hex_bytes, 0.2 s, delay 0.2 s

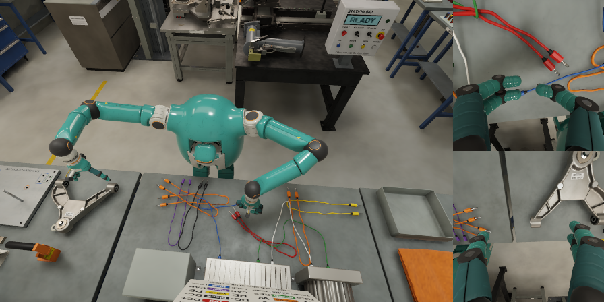R -628 889 508, 0 100 1, -100 0 8, 126, tips 0 -75 146, 12 74 147, -12 74 147. L 109 1061 425, 1 100 4, -96 -1 29, 20, tips 0 19 129, 12 -18 130, -12 -18 130. Base. Camera 1972, 0 80 60, 100 0 0

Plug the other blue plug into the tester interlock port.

8008008008008008000008008008008008008008008008006E983687D82981AD06D68800800800800800800800800800800800800
